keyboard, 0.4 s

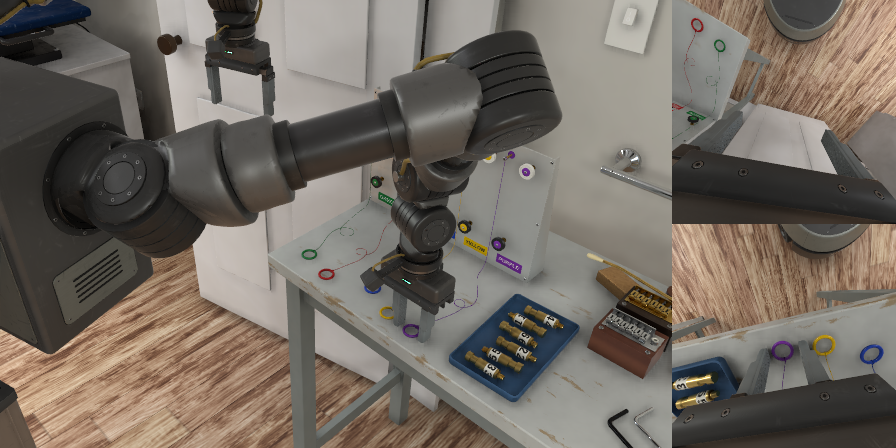R 128 727 751, 0 100 0, -70 0 71, 41. L -172 513 1120, 0 100 0, -87 0 49, 110. Camera 739, 1 58 82, 100 -1 0

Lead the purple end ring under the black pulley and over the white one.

R> f1 x40
